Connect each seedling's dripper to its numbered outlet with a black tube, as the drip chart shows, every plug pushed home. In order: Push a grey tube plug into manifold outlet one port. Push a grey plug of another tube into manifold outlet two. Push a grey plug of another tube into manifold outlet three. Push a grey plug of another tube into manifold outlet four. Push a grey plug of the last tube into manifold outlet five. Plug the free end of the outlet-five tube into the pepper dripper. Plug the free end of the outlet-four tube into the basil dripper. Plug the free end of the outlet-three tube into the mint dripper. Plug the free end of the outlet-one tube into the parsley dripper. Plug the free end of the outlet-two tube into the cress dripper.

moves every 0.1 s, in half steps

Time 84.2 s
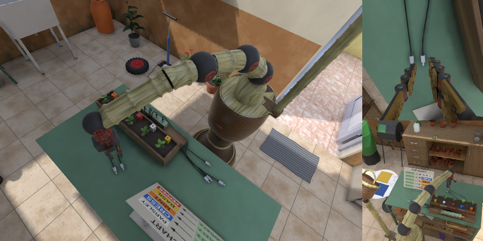C557 R445699326500600500586500552026e534604376

R504602500
R504572500
R503542502
R502514501
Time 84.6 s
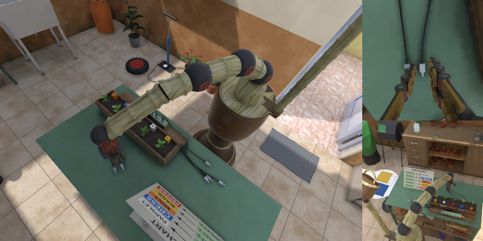C557 R445719326501600500585499553026e531613375

hold
hold
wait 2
R504496500
R504496500
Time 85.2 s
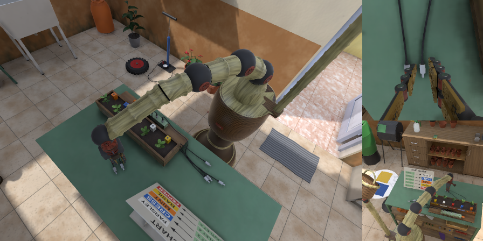C557 R445720326500600500585500553026e531614375

hold
hold
R503504499
R503514499
R503528499
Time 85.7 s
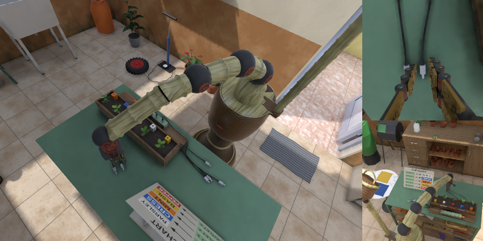C557 R445722325500600500585500553026e531615374

R503536499
R504532500499502502500
R503520502
R503506502
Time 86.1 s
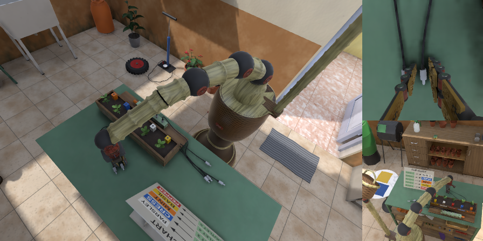C557 R445729325500600500585500552026e530619374

hold
hold
R504496500500500500474
hold
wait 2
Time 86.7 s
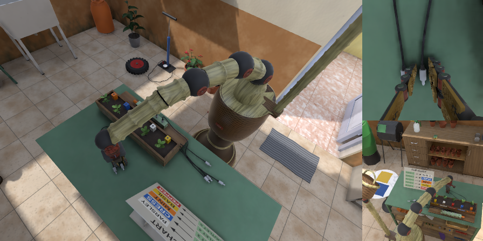C557 R445729325500600500585500552023e530619374

hold
hold
hold
hold
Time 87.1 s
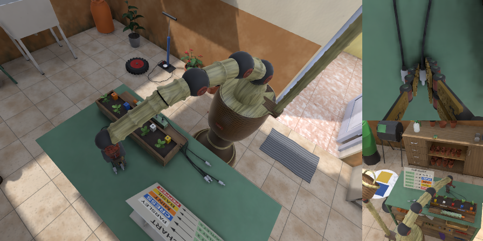C557 R445729325500600500585500552013e530619374

hold
hold
R502488501
R502478501
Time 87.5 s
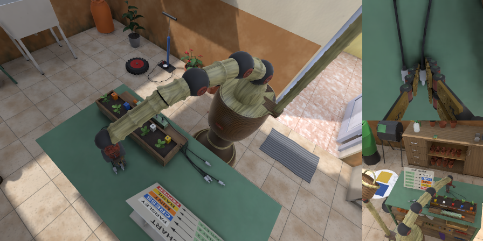C557 R445728325500600500585500552012e530619374

R503458502
R506444502
R504422500
R504406500
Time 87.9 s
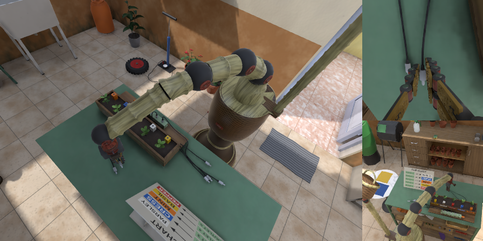C557 R445716325499600500585501552012e532612375

R502388501
R503376502
R502366501500502500500
R504366500498506499500
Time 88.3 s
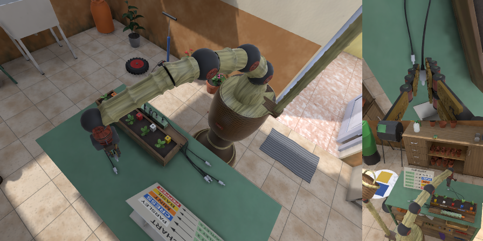C557 R445691325499600499586501552012e535600377

R504366500494520501500
R504368500487538501500
R502366501480560502500
R502368501474576500500
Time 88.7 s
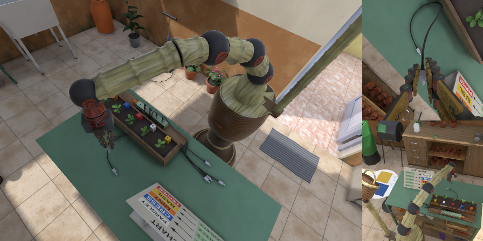C557 R445667325497600492596505528012e540586381

R503372499469588497500
R503378499464596494500
R503382499460598489500
R504382498457596485500
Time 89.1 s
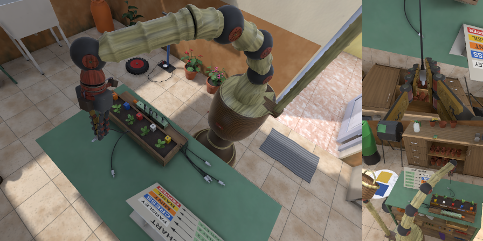C557 R444642325488595472592500461012e548572390

R501382498456594479500
R501380498454592476500
R503378499450588471500
R503376499448586467500
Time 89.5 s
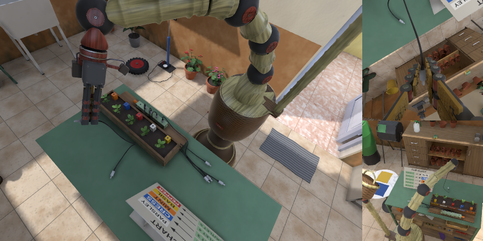C557 R444615324477584451539461416012e557561398

R504374498445584463500
R504372498445582460500
R508370498445578456500
R518368497444574453500
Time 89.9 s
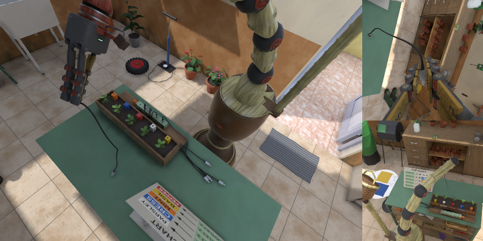C557 R444592324468572438483431429012e564553404

R544378494443572452500
R570392490444568450500
R601418486443562448500
R620446481442556447500
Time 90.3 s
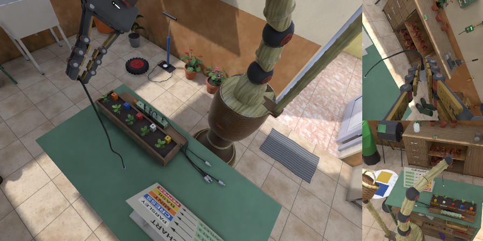C557 R460569322458556429428431488012e583543410

R629476480441550444500
R628490481440544441500
R628496481440536438500
R627496483441530439500
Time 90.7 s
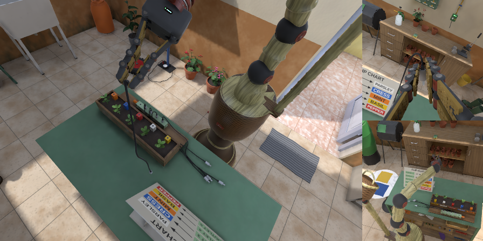C557 R487567318455541421411472536012e609536419

R627496483449522446500
R626496485458512454500
R616496485469504466500
R600498487480498476500
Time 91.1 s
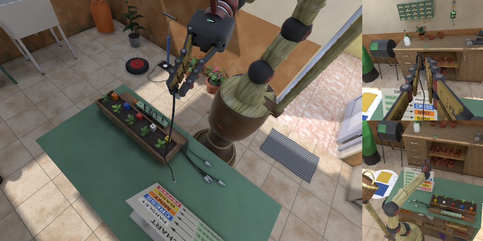C557 R509567314457532415412508547012e627536428

R579498491490494486500
R561498493495492492500
R541496495498492496500
R524496499
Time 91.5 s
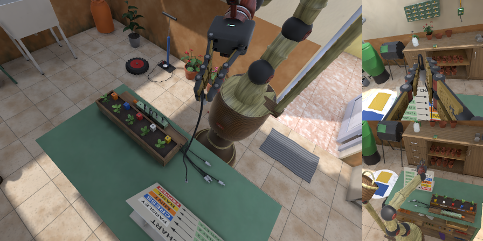C557 R523567312463530412412518543012e633537433

R511496502
hold
hold
hold
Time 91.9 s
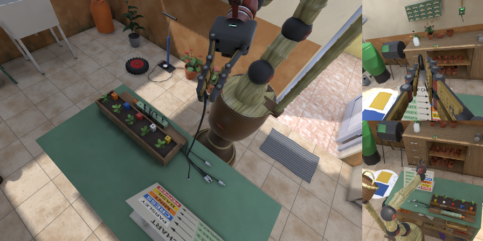C557 R524567312463530412411517543012e634537434

hold
hold
R501496506
R500496507
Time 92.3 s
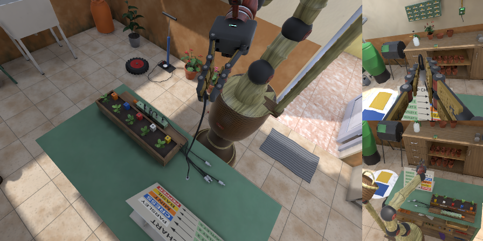C557 R524567312463530412411517543012e634537434

hold
R498496506
hold
hold
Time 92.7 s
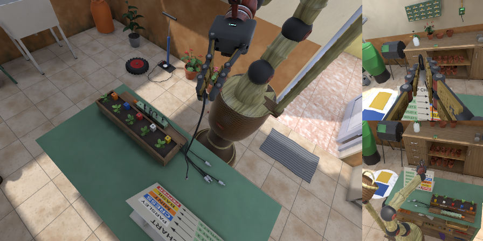C557 R524567312463530412411517543012e634537434

hold
hold
hold
hold
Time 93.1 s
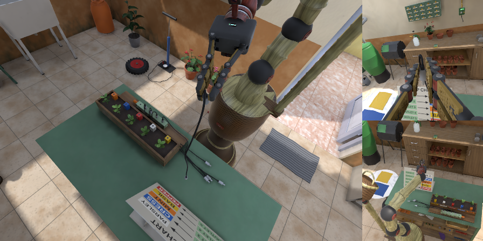C557 R524567312463530412411517543012e634537434

hold
hold
hold
hold
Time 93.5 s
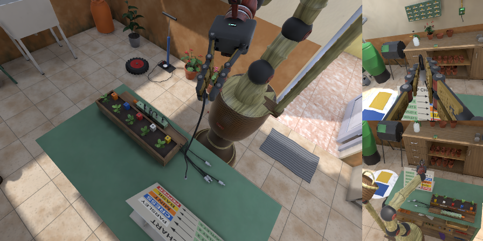C557 R524567312463530412411517543012e634537434

hold
hold
hold
hold
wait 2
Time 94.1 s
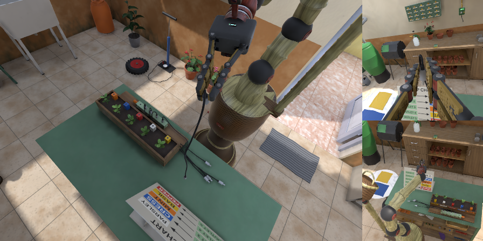C557 R524567312463530412411517543012e634537434

hold
R501502503
R502510501
R500524500
R501534498499498502500
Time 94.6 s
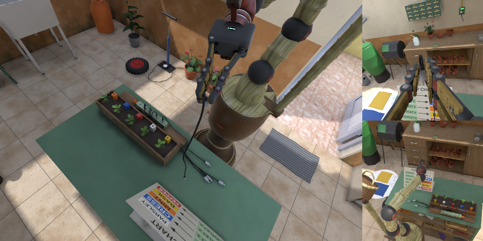C557 R524570312463530412411517543012e634537434

R500550496
R500562493
R501578491498496499500
R506590494497496501500
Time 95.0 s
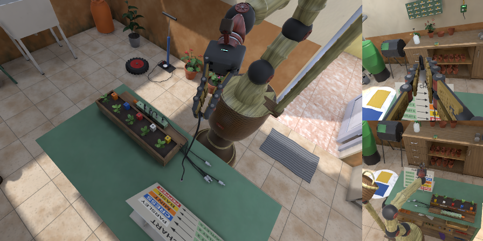C557 R524583310465529411410517541012e630539432

R515598514496496502500
R525600539495498504500
R539584569493502503500
R548570589495506504500
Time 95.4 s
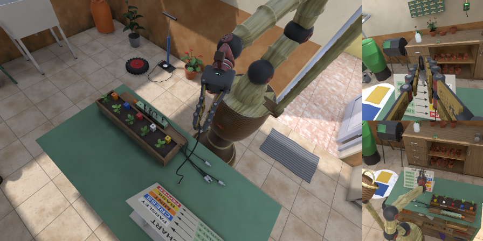C557 R527602314466526410410517539012e633545433

R550558598495506504500
R547560598495506504500
R542564595495510504500
R535570591497512505500
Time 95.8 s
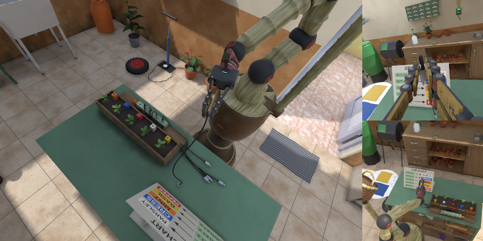C557 R538617336459519411412515544012e648552438

R526578590497512505500
R514586587497514505500
R497594576497516505500
R482600566497516505500
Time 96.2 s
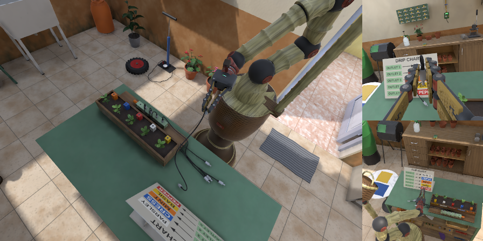C557 R542634354449514415416513553012e654558435

R463604555497512505500
R450604549498512506500
R437598550498512506500
R432588559498514506500
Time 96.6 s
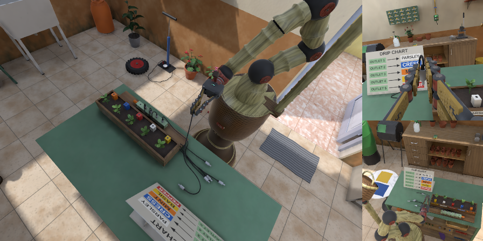C557 R532656364442510419420510559012e633564427

R427574567498516506500
R425562571498518506500
R428548568501516506500
R501496503500500500500
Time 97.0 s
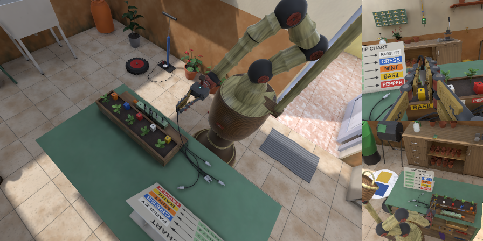C557 R517670378434506426426507567012e613574426

hold
hold
R507496497
hold
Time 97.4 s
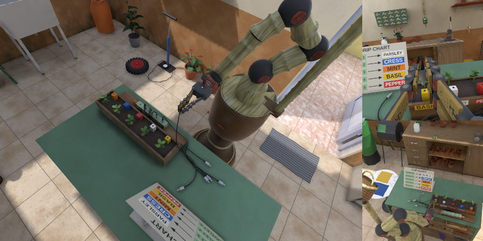C557 R521667374435507424425508565012e616571426

hold
hold
hold
hold
